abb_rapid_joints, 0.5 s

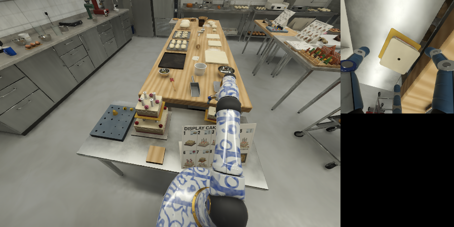R joints -1 65 -21 44 20 74 -7, 691 -72 143, -1 0 -100, 99 -12 -1, 132, tips 0 -74 147, 64 37 147, -64 37 147. Torso joints 579. Base. Camera 17 165 800, 64 12 -76, 18 -98 0
MoveAbsJ [-1.2,64.8,-21.5,44.0,20.2,74.5,-7.3], vmax, fine, tool0;
g_MoveTo 131.8;
Set_thumb [0.0,-74.3,146.7];
Set_index [63.5,37.0,146.5];
Set_middle [-64.1,36.6,146.8];
Set_torso [579.3];
Set_base [0.0,0.0,0.0];

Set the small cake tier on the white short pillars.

MoveAbsJ [-0.8,66.3,-21.1,42.7,20.3,73.6,-7.7], vmax, fine, tool0;
g_MoveTo 132.2;
Set_thumb [0.0,-73.8,146.7];
Set_index [63.8,37.3,146.5];
Set_middle [-64.5,36.7,146.7];
Set_base [0.0,-0.1,0.0];
